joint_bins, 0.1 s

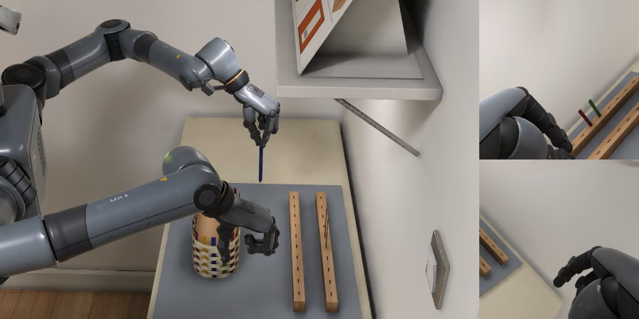R joints 121 113 -110 106 -82 62 -166, 517 -371 305, 0 0 -100, 100 0 0, 45, tips 17 5 123, 27 88 125, 6 44 74, -13 40 67. L joints 79 63 -64 110 72 -61 45, 627 69 264, 3 -8 -100, -90 43 -7, 0, tips 16 -40 123, 24 -50 125, 6 -44 68, -13 -40 60. Torso joints 585. Base. Camera 331 -1339 1134, 14 83 -54, 99 -17 0

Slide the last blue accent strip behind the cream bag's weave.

128 128 128 128 128 128 128 119 128 128 128 128 128 128 128 128 128 128 128 128 120 140 139 133 162 131 79 1 128 128 128 128 128 128 128 128 127 128 128 127 128 128 128 128
